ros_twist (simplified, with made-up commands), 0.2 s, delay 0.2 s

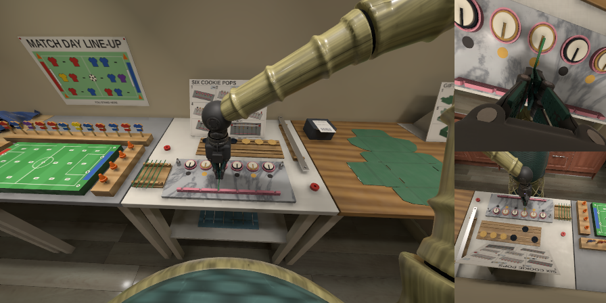R 519 48 68, 0 0 -100, 0 -100 0, 3. Camera 135 3 503, 75 3 -66, 4 -100 0

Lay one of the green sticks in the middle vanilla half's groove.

twist: {linear: {x: 0.005, y: -0.003, z: -0.026}, angular: {x: 0.00, y: 0.00, z: 0.00}}
gripper: {position: 0.000}
